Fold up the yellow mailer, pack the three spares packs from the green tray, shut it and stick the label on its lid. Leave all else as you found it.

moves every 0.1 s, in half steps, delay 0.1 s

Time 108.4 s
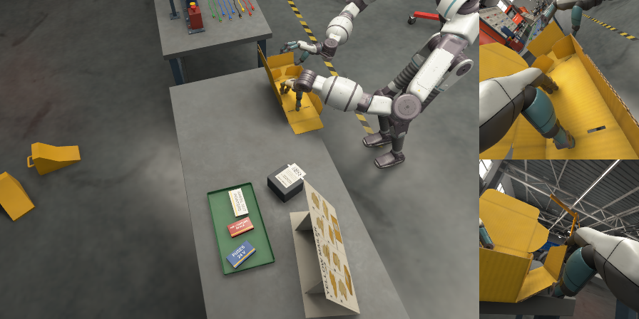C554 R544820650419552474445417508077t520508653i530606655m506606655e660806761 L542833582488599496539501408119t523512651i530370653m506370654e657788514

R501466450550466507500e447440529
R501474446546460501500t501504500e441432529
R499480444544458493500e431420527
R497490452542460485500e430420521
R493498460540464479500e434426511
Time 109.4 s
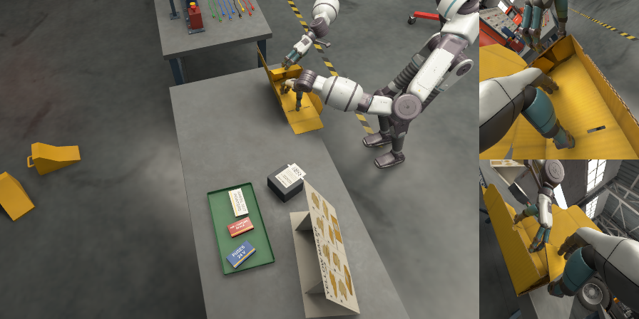C554 R544815631445582484453454425074t522512653i530608655m506606655e629774766 L542833582487599496539502408119t522512651i530370653m506370655e657788513

R492514486528494481500e453474465 Lm502501500
R494512498512498490500t499498500i500496500
Ri500496500
Rt500499500i500495500 Li499500500
Ri501495500
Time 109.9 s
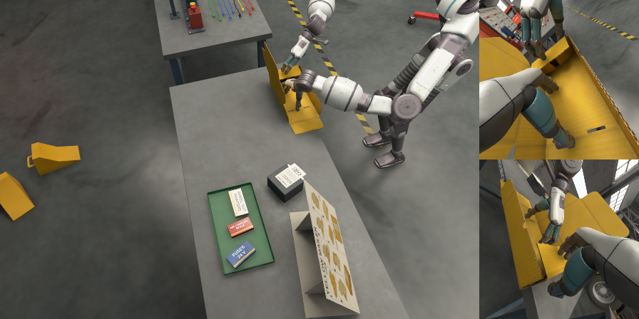C554 R544817630454589496452471417076t521510653i529608654m506606655e620769760 L542833582488599496539501408119t522512651i530370653m506369654e657788514

Ri501495500
Ri501495500 Lm501502502
Ri501495500
Ri501495500
hold
Ri501495501
hold
Ri501495501
hold
Lm502502501
Ri500495500
Ri500495499
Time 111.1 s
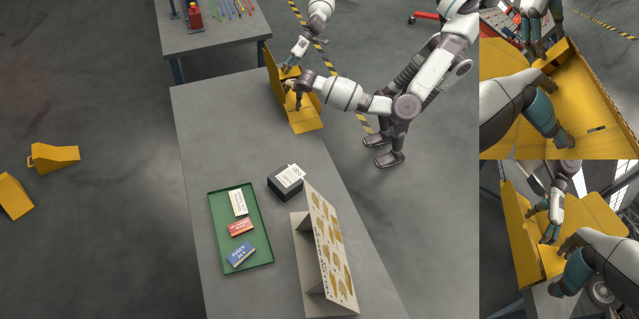C554 R544817629454589496452471417075t521510653i530606655m506606655e620769760 L542833582487599496539501408119t522512651i529370653m506370654e657788514

hold
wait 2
Ri501496500
R498508500504500498500t500502500i501495500m500498500
R498510496510496494500t500505500i500494500m500495500
R498514492516492490500t500505500m500495500
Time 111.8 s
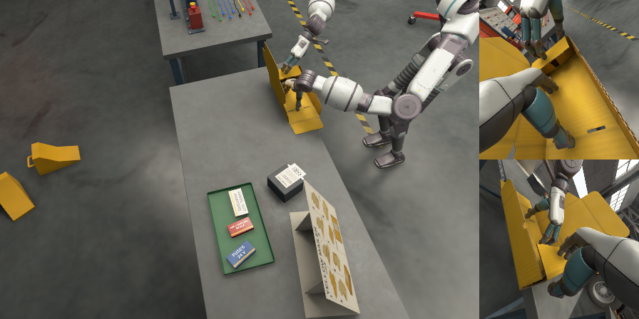C554 R544817629455589497452473417073t521511653i530605654m506605655e620769760 L542833582487599496539501408119t522512651i529370653m506370654e657788514

R496516492520488488500t500505500m500495499
R496518494522488486500t500504500m500495499 Lm501502501
R496518494522488486500t500504500m500495500
R498524494522488484500t500504500m500496500
R500530494522488484500m500496500
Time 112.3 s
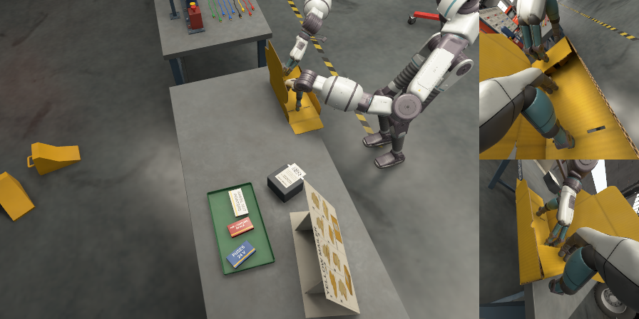C554 R544817628461592507459489410061t522518653i527604654m506596654e612762756 L542833582487599496539501408119t522512651i529370653m506370654e657788514

R500534496522486484500t500503500i503495501m500495500
R498532496520486484500t500503500i502495500
R494514498516486484500t500503500i501495500m500496500
R494516500514486484500t500499500i500495500m500496501
R494518500510486484500i500496500m500501500
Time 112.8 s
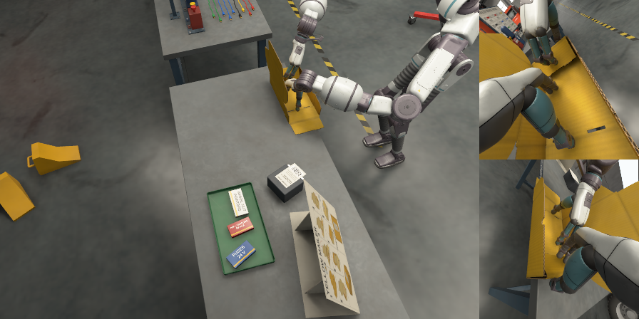C554 R545822628471594517470507405052t522522653i530596654m505592654e606758749 L542833582488599496539501408119t522512651i529370653m506370654e657788514

R494522500508486484500i500496500
R492520502506488484500i500495500
R490518504504492486500 Lm502502502
R490518504500498488500i500496500m500501501
R488518504498502490500i500496500
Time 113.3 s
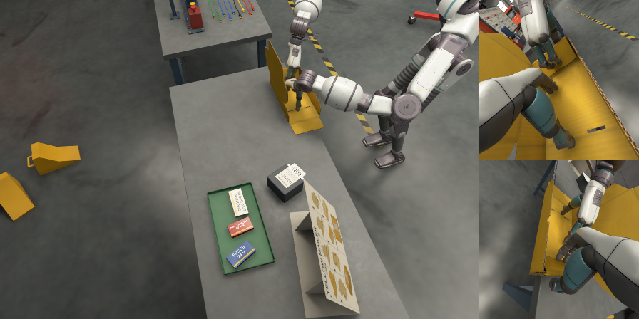C554 R544825628480596519481515403051t521520653i530589654m505593654e603756745 L542833582487599496539501408119t523512651i529370653m506370655e657788514

R488518504496504490500i500496500
R488516506496506492500i500496500e500500502
R488514506494510492500i500496500
R486512508492514494500i500496500
R486514508490516494500i500496500m500499500 Lm501502501
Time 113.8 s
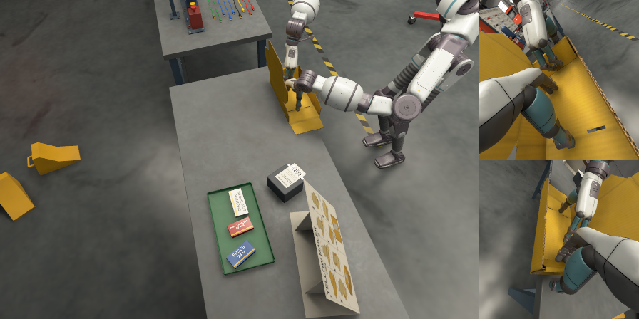C554 R542828629487598516477513403048t521520653i530583654m505595655e603756745 L542833582487599496539502408119t522512651i529370653m506370655e657788513

R488514508490506496500t500507499i500498499m500497499
R492510506490492494500
R494510506490466494500
R496510506490446492500 Lm501502500
R498510506490434492500t500502500i500497500m500498500
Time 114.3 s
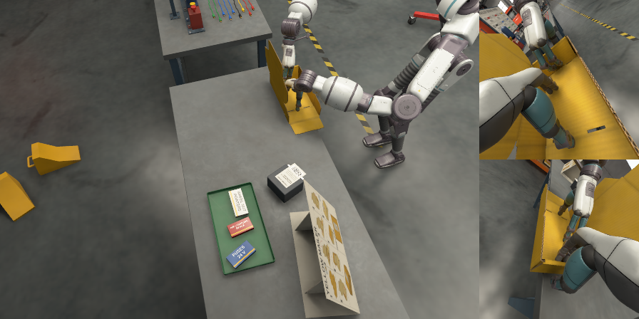C554 R541830630492600505493504400040t522527652i530583654m505592654e604759746 L542833582487599496539501408119t522512651i529370653m506370655e657788513

R500510504490436492500
R500506504494456494500t500503500i500495499m500498500
Rt500504500i500493499m500497500 Li501500500m501503501
R498502502t500505500i500492499
Rt500505500i500491499m500497500 Lm501503502
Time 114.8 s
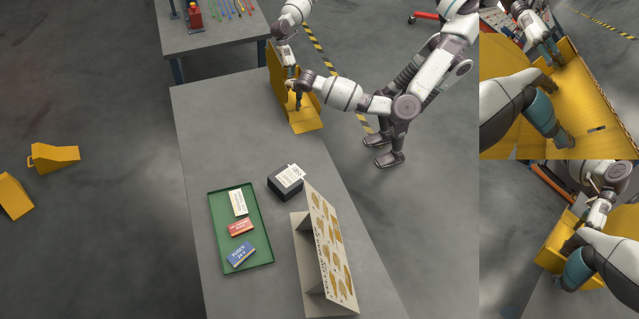C554 R542830630495600498524499403034t522531652i530583655m505589654e603762741 L542833582488599496539501408119t523512651i530370653m506369654e656788514

Rt500506499i500489498m500497500
Rt500507499i500488498m500496500
R498504504t500507499i500487497m500496500
Rt500506499i500486497m500496500
Rt501507498i500485496m500496499
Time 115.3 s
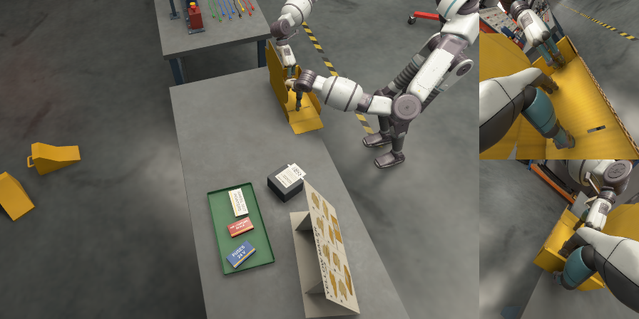C554 R542830630495600498524500403024t522538652i530581655m506584654e603762741 L542833582488599496539501408119t523512651i530370653m506369654e657788514

Rt501507498i500484496
Rt501508498i500483495m500498499
Rt501509498
Ri499482495m500498500
Rt501511497
Ri499481494
Rt501513496m501498499
Ri500480494
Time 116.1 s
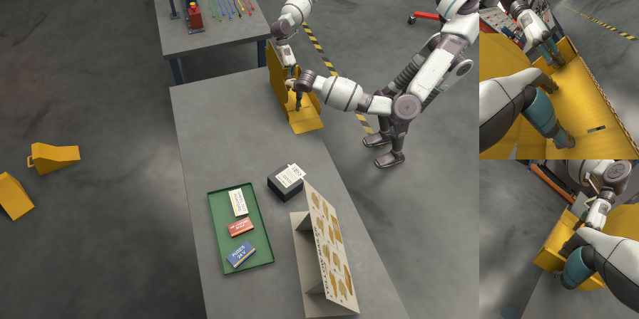C554 R542830630495600498524499403021t522539652i529580656m505581653e603762741 L542833582488599496539501408119t523512651i530370653m506369654e657788514

Rt502514496m500497499
Rt502515495i500479493
Rt502516495
Rt502517495i499478493 Lm501504502
hold
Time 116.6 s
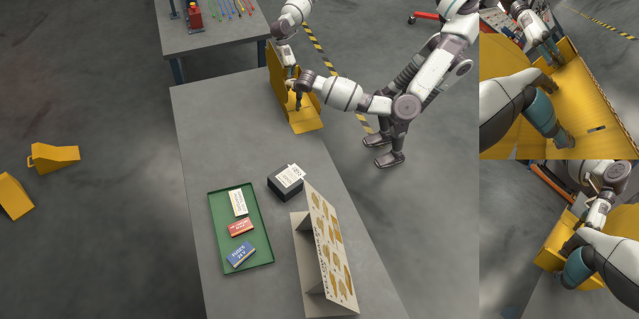C554 R542830630495600498524499403019t522540652i530579656m506580653e603762741 L542833582488599496539501408119t523512651i530370653m506370654e657788513

Rt502518494i500477492m500497499
Rt503522493i500475492m500494499
hold
Rt503523492i499476491m501495499
Rt503524491i499478491m501495498 Lm501503501
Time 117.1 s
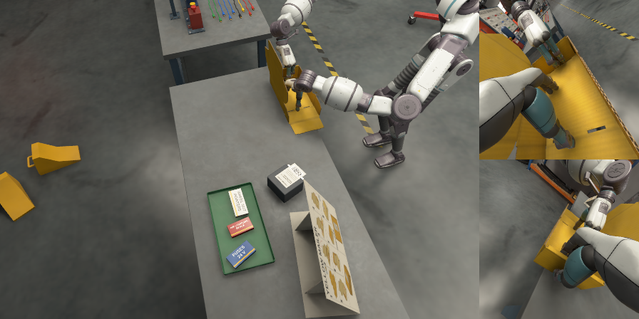C554 R541830631495600499524500403006t522545651i530568654m506574652e603762741 L542833582487599496539502408119t523513651i530370653m506370655e657788513

Rt503524491i499481493m500495499
Rt503525490i500480492
Rt504527489i500478491m500497499
Rt504529488i499476490m500495498
hold
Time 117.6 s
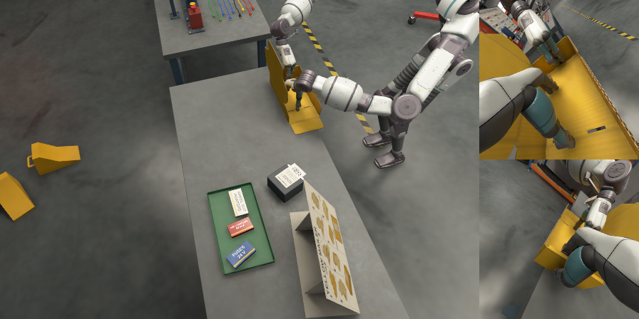C554 R542830631495600499524500403004t521545651i527568654m506570651e603762741 L542833582487599496539501408119t523513651i530370653m506370655e657788513

hold
hold
hold
R502504498t500517494i494486494m500498499
R502502498t500502500i499499500m500499500 Lm500502501
R502500498t500499500i501500500m500501500e498492500
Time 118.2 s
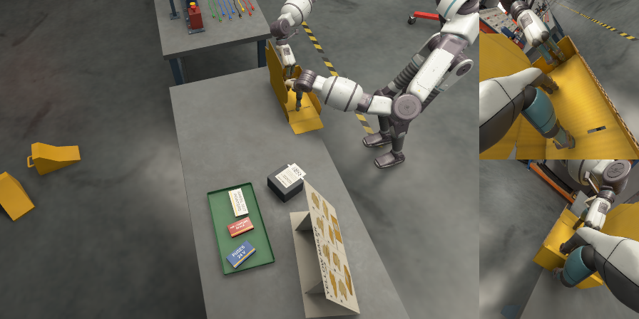C554 R541830631495600498523500403004t524544652i534568655m506569651e603762741 L542833582487599496539501408119t523513651i530370653m506370654e657788513

R500494498i502500500e498488502
R498466500t501500499i501501499m500501499e496480506
R498438500m500502500e494472510
R496416500t501497499i501504499m500505500e492464512
R496420502500502500500t499491500i500511499m500510502e496466514
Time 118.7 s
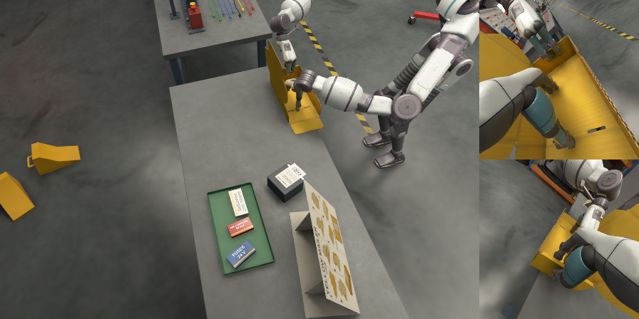C554 R542819631495600499524500403010t525541652i537571655m506572651e602756743 L542833582488599496539501408119t523513651i530370653m506370654e657788513

R482442520498510508500t498487502i496516500m500514503e509470532
R471472537498520516500t497492502i496512501
R477508536498516512500t498497501i496505501m500505502
R490530516498508506500t499501500i497500500
R494538500
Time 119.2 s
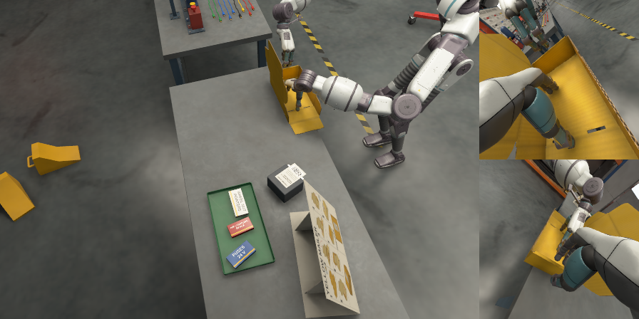C554 R538813637486599498514500401035t522530653i532585655m506586655e605753751 L542833582487599496539501408119t522512651i530370653m505370654e657788514

R494532498
R496530500i499501500
R496536502
R496536504
Ri499503501
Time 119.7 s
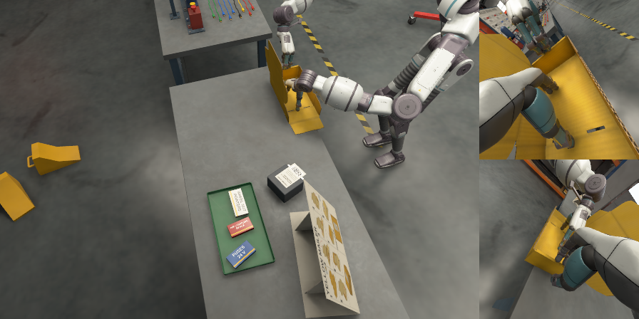C554 R538815636486599496514498401033t522531653i530583653m505585654e606755750 L542833582487599496539501408119t522512651i530370653m505369654e657788514

Ri499504502
Rm501501501
Ri500505502
Ri500506502 Lm502503501
hold
R494534504i501507502
Rm500501501
Ri501507502 Li499500500
Ri501508502 Lm503503501
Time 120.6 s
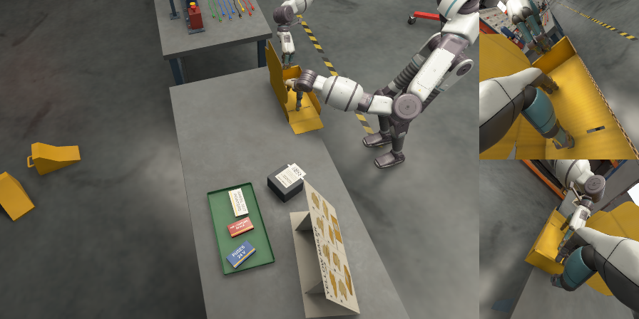C554 R538815636486599495514497401033t522531653i530583654m506585654e606755751 L542833582487599496539501408119t522512651i530370653m505369654e657788514

Lm503503502
Ri501509502
hold
hold
Ri501509502 Lm503504501
Ri501510503m500501502
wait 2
Ri501510502
Rm499500501
Ri501511501
Rm499500500
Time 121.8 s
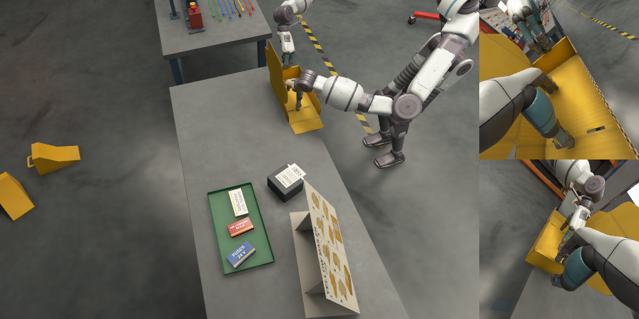C554 R538815636486599495514497401034t522531653i530584655m506586655e606755751 L542833582487599496539501408119t522512651i529370653m506369655e657788514

hold
Ri500499500
Ri499492499m500502504
Ri499492499m500503504
hold
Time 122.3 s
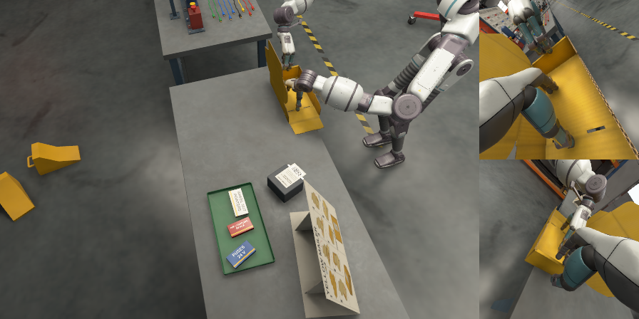C554 R538815635485599495514497401035t522531653i530589655m505584652e606755751 L542833582487599496539501408119t522512651i529370653m506369655e657788514

R494522506t499496500i500501499m500508504 Lm502505501
R494504508t499493500i500506499m500513505
R494486508t500490500i500511499m500518504
R494470504t500493500i500508500m500518503e492476502
R492460506498506494500i500503500m500505499
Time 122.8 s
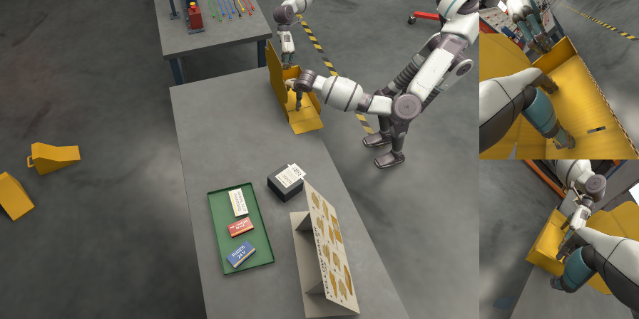C554 R538814637486599497514499401049t521524653i530593654m506595657e606754751 L542833582487599496539501408119t523513651i529370653m506370654e657788514

R486470520488520480500m500496498 Lm501504501
R477484534479530468500m500494498
R473492541473536463500m500496499
R473494541471536463500 Lm500504502
R477494540473536463500
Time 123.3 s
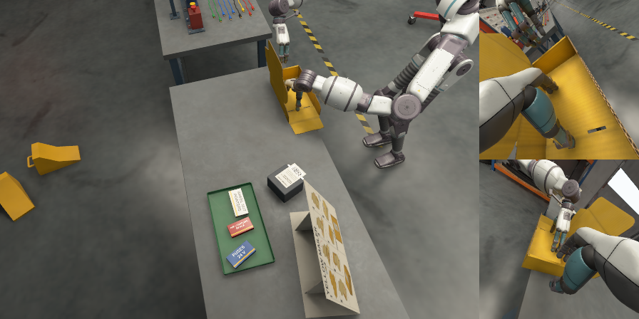C554 R535806642502599486495486401056t521520653i530596654m506597655e609753756 L542833582488599496539501408119t523513651i529370653m507370654e657788513

R473494537473536463500e527514527
R463498539473538463500
R453500539471538463500
R447504539471536463500
R443504539473536465500
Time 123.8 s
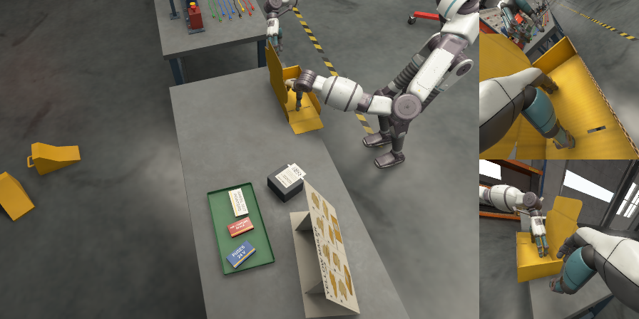C554 R529803651523588458457470415056t521520653i530596654m506596655e615758761 L542833582487599496539501408119t523512651i529370653m506370654e657788514

R443506537473536465500
R443506533473538463500e510520500
R443508525473538463500e508520496
R442510509473538465500e504524490
R444516483473536465500
